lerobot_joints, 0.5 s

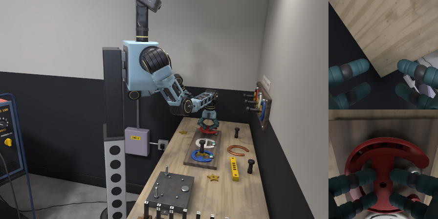R joints 28 -9 -36 68 10 -96 67, 462 2 45, -1 0 -100, 86 -50 -1, 15, tips 19 -16 109, 19 15 108, -19 15 108, -19 -16 109. L joints -12 15 -1 125 9 -89 30, 423 277 111, 40 5 -92, -85 -36 -39, 32, tips 19 24 109, 19 -24 109, -19 -25 109, -19 24 109. Torso joints 824. Base. Camera -154 -1258 609, 24 92 -30, 97 -25 3
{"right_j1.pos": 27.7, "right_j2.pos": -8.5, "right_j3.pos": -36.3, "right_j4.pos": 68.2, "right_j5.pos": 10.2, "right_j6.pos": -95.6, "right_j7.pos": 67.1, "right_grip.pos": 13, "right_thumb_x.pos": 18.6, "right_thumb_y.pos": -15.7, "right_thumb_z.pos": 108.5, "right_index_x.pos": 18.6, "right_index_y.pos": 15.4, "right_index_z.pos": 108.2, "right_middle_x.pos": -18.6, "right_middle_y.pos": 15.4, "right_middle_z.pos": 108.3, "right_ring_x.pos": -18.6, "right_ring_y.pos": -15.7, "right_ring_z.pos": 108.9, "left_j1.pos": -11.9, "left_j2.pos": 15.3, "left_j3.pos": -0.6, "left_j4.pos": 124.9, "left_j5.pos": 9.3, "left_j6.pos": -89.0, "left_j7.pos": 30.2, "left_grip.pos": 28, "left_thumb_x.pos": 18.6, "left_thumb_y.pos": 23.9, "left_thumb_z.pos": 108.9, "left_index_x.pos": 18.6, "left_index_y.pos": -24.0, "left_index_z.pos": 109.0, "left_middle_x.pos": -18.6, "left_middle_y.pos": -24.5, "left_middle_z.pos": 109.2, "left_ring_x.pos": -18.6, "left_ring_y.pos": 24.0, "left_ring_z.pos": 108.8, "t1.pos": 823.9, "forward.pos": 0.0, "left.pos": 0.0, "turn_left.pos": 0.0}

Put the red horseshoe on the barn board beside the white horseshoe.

{"right_j1.pos": 27.5, "right_j2.pos": -8.6, "right_j3.pos": -36.4, "right_j4.pos": 66.1, "right_j5.pos": 10.0, "right_j6.pos": -93.3, "right_j7.pos": 66.9, "right_grip.pos": 0, "right_thumb_x.pos": 18.6, "right_thumb_y.pos": -8.7, "right_thumb_z.pos": 104.2, "right_index_x.pos": 18.6, "right_index_y.pos": 6.0, "right_index_z.pos": 101.7, "right_middle_x.pos": -18.6, "right_middle_y.pos": 4.5, "right_middle_z.pos": 101.2, "right_ring_x.pos": -18.6, "right_ring_y.pos": -5.2, "right_ring_z.pos": 101.3, "left_j1.pos": -11.9, "left_j2.pos": 15.3, "left_j3.pos": -0.6, "left_j4.pos": 124.9, "left_j5.pos": 9.3, "left_j6.pos": -88.9, "left_j7.pos": 30.2, "left_grip.pos": 28, "left_thumb_x.pos": 18.6, "left_thumb_y.pos": 23.5, "left_thumb_z.pos": 108.8, "left_index_x.pos": 18.6, "left_index_y.pos": -24.0, "left_index_z.pos": 108.9, "left_middle_x.pos": -18.6, "left_middle_y.pos": -25.0, "left_middle_z.pos": 109.0, "left_ring_x.pos": -18.6, "left_ring_y.pos": 24.1, "left_ring_z.pos": 108.7, "t1.pos": 824.0, "forward.pos": 0.0, "left.pos": 0.0, "turn_left.pos": 0.0}
